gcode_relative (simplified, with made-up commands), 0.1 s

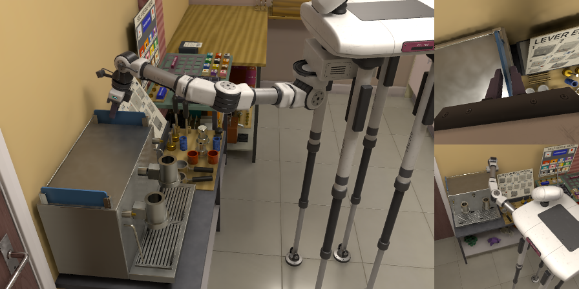R 968 -53 391, 33 -9 -94, -26 -97 0, 17. Base. Camera 779 1365 1211, -12 -81 -57, -99 14 0

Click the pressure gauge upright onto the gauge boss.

G91 G1 X-4.5 Y0.3 Z10.7 A0.0 B0.0 C0.0 S56.9
